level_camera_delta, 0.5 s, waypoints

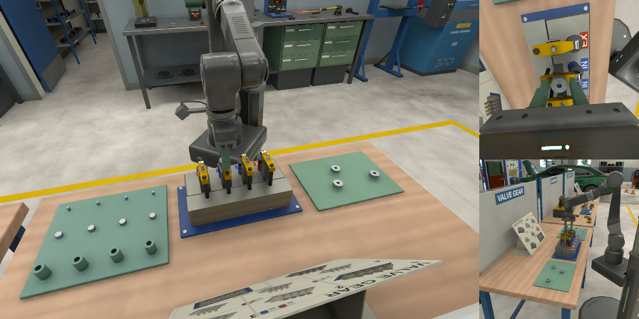R -44 393 487, 0 100 1, -19 0 98, 37. Base. Camera 561, -1 63 78, 100 1 0

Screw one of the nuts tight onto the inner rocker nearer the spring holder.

R500500500500364500500 B500500500
